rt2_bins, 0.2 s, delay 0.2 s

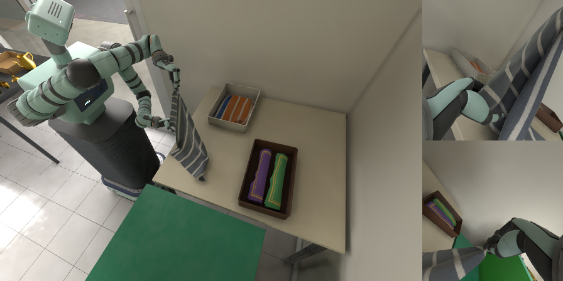R 552 69 356, 31 -48 -82, 85 -25 46, 0, tips 11 39 103, 18 36 103, 3 38 104. L 502 63 84, 87 -45 -19, -46 -89 0, 17, tips 12 -25 105, 18 -54 105, 4 -54 105. Base. Camera 951 -458 838, -28 54 -79, 92 38 -7

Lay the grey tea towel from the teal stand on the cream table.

0 128 128 128 128 128 128 255 128 128 128 128 128 128 128 128 128 127 131 128 126 127 121 202 128 128 128 128 128 128 128 128 128 128 128 128
